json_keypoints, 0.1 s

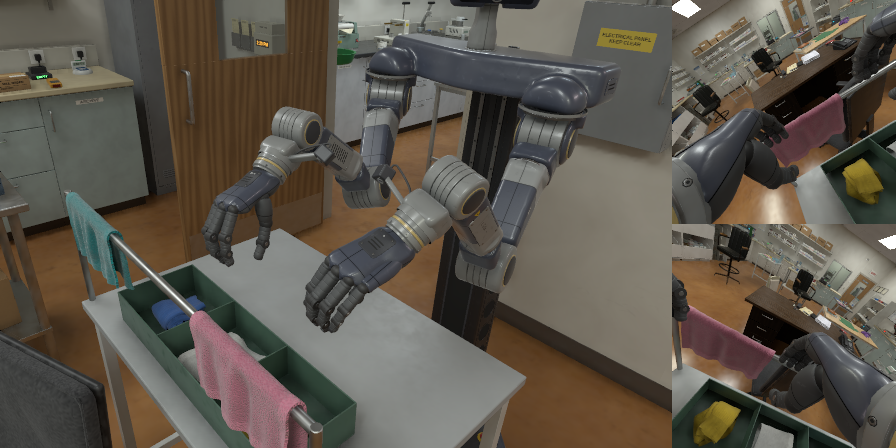R 694 28 372, 23 19 -95, 97 0 24, 45, tips 15 17 124, 21 77 126, 4 77 125, -12 77 121, -27 79 110. L 676 221 367, 22 -22 -95, -97 9 -24, 45, tips 15 -17 124, 21 -77 125, 4 -77 125, -13 -77 121, -27 -79 109. Base. Camera 1069 623 794, -62 -63 -46, -73 68 4
{"right": {"points": [666.4, 4.8, 486.5, 662.7, 28.0, 364.5, 725.6, 28.0, 379.7], "thumb": [14.8, 16.9, 124.0], "index": [21.1, 76.5, 125.5], "middle": [3.7, 76.6, 125.1], "ring": [-12.2, 77.0, 121.1], "little": [-27.2, 79.3, 109.7]}, "left": {"points": [650.3, 246.8, 481.6, 645.1, 223.6, 359.7, 707.6, 217.5, 375.3], "thumb": [14.7, -17.1, 124.0], "index": [20.9, -76.9, 125.4], "middle": [3.8, -77.0, 125.3], "ring": [-13.0, -76.8, 121.5], "little": [-27.4, -79.1, 109.3]}, "base": [0.0, 0.0, 0.000]}

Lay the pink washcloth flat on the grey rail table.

{"right": {"points": [691.4, 26.6, 490.4, 689.5, 50.4, 368.4, 752.3, 50.3, 384.6], "thumb": [15.0, 17.5, 124.0], "index": [21.1, 76.6, 125.5], "middle": [3.7, 76.3, 125.0], "ring": [-12.1, 77.2, 121.1], "little": [-27.3, 78.6, 109.7]}, "left": {"points": [681.9, 259.7, 488.1, 679.3, 235.8, 366.1, 741.9, 231.7, 382.9], "thumb": [14.9, -17.7, 124.0], "index": [20.8, -77.0, 125.4], "middle": [3.9, -77.0, 125.3], "ring": [-13.0, -76.9, 121.5], "little": [-27.4, -79.2, 109.3]}, "base": [-0.1, 0.0, 0.000]}
